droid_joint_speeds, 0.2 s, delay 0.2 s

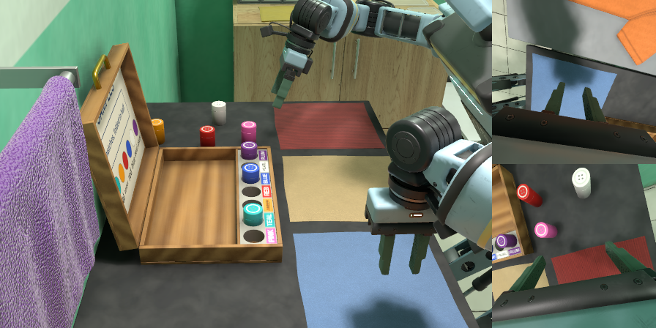R joints 105 64 -60 122 76 -87 58, 516 -287 96, 37 12 -92, -4 -99 -15, 110. L joints 122 78 -70 129 -79 104 -37, 383 355 123, 0 0 -100, 100 1 0, 34. Torso joints 292. Base. Camera 623 975 680, -2 -85 -53, -100 2 0

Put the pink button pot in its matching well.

[0.41, -0.24, -0.38, 0.02, -0.19, -0.01, 0.10, 0.00, 0.02, -0.01, 0.01, 0.00, 0.02, 0.02, 0.01, 0.69, -0.007, 0.000, 0.000, 0.00]
